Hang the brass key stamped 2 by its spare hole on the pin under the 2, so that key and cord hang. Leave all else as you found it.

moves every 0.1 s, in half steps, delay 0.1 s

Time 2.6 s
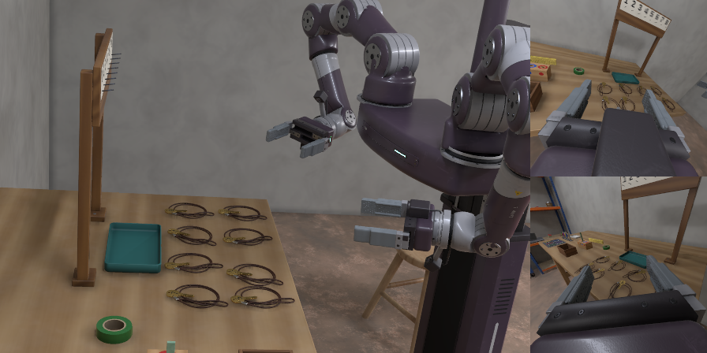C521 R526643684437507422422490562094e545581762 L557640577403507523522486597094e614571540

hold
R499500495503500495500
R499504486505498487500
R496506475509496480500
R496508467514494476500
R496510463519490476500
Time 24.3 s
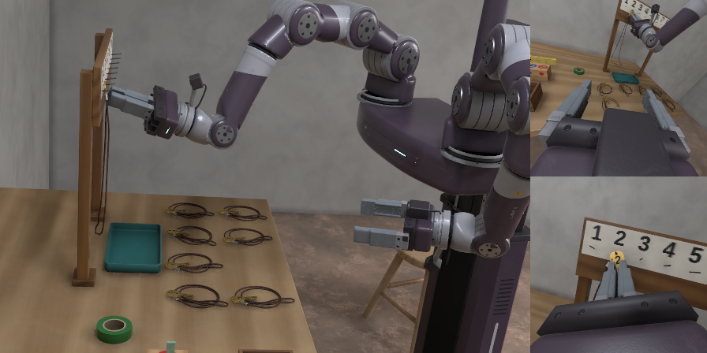C521 R436604608409471470483459590007e521565650 L557640576403507523522486597094e614571541

hold
hold
R501498503500500500521
hold
hold
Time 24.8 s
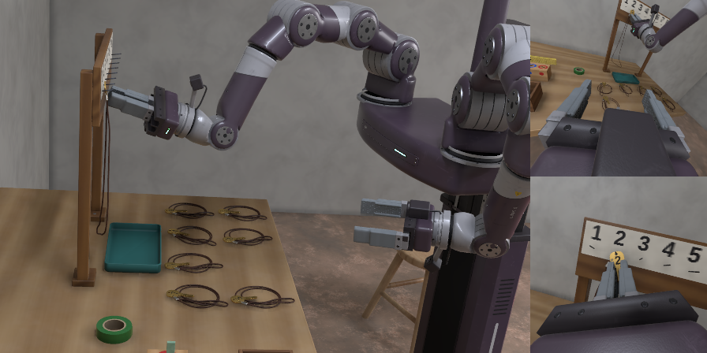C521 R436604608409470470484459590025e521566650 L557640576403507523522486597094e614571541

hold
R503498502
R507498504
R516498505
R531498506
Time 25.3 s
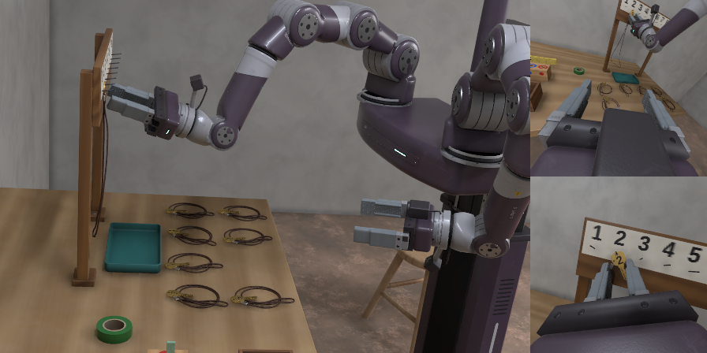C521 R436604608409470470484459590028e522566649 L557640576403507523522486597094e614571541

R546502508498500499540
R559508509498500499540
R568512510500500500521
R565514508
R552512507499500502500
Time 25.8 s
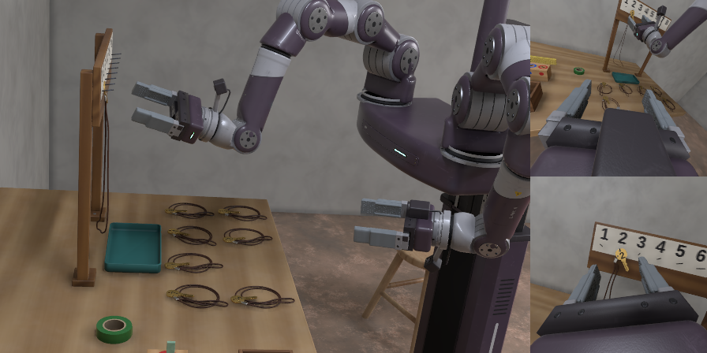C521 R450606609409471470483459590070e526561647 L557640576403507523522486597094e614571541

R526506506
hold
hold
hold
hold
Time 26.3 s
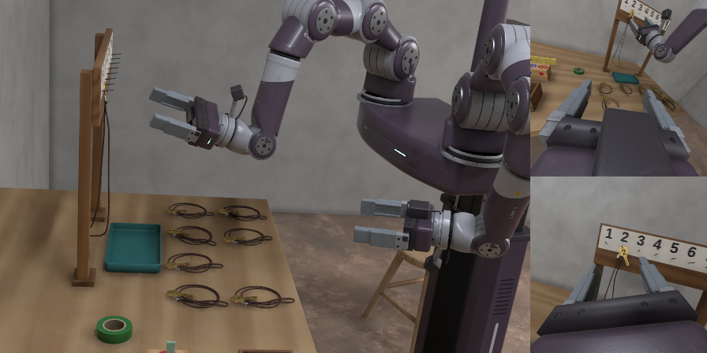C521 R456608610409471470484459590070e528561646 L557640576403507523522486597094e614571541

hold
hold
hold
hold
hold
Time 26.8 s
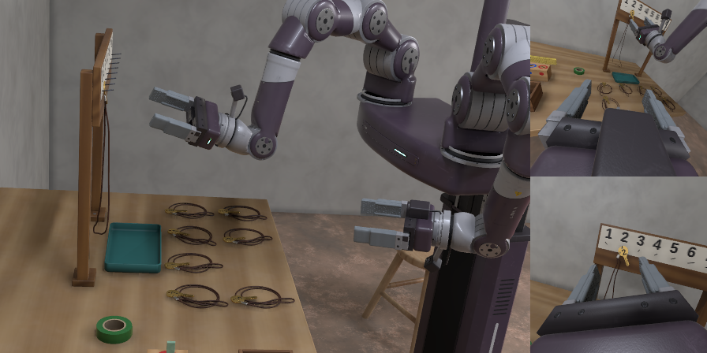C521 R456608610409471470484459590070e528562646 L557640576403507523522486597094e614571541

hold
hold
hold
hold
hold
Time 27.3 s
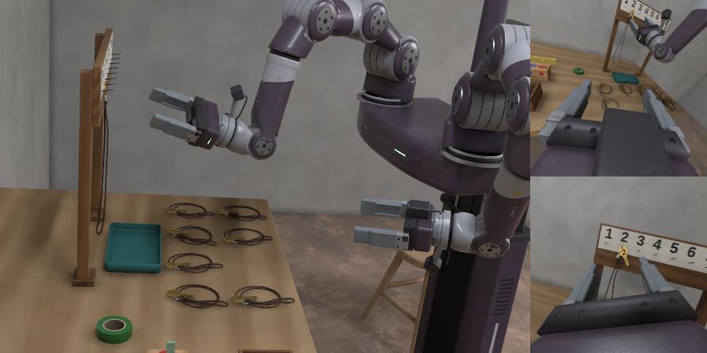C521 R456608610409471470484459590070e528562646 L557640576403507523522486597094e614571541

hold
hold
hold
hold
hold
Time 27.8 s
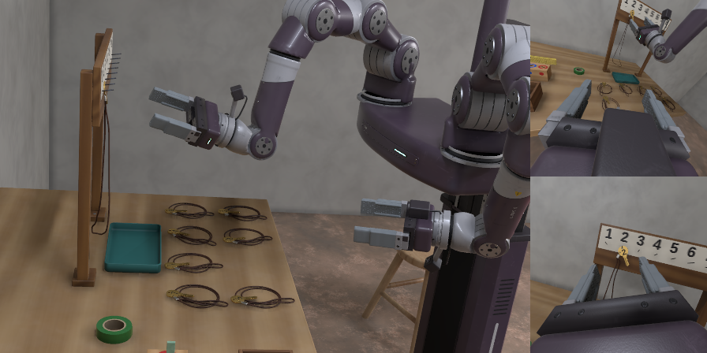C521 R456608610409471470484459590070e528562646 L557640576403507523522486597094e614571541

hold
hold
hold
hold
hold
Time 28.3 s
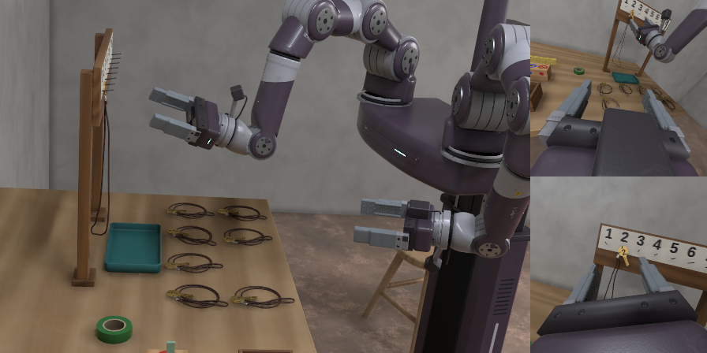C521 R456608610409471470484459590070e528562646 L557640576403507523522486597094e614571541

hold
hold
hold
hold
hold
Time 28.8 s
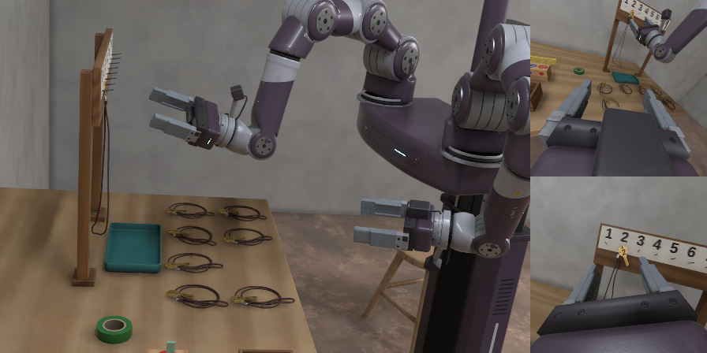C521 R456608610409471470484459590070e528562646 L557640576403507523522486597094e614571541

hold
hold
hold
hold
hold
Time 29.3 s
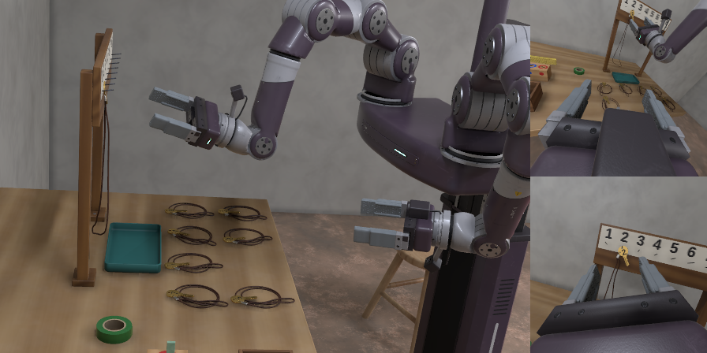C521 R456608610409471470484459590070e528562646 L557640576403507523522486597094e614571541

hold
hold
hold
hold
hold
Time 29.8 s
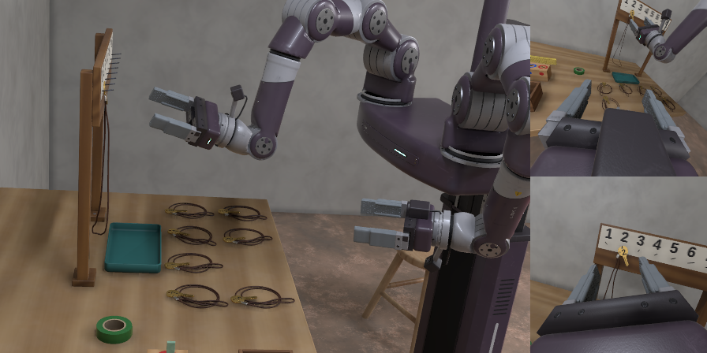C521 R456608610409471470484459590070e528562646 L557640576403507523522486597094e614571541

done
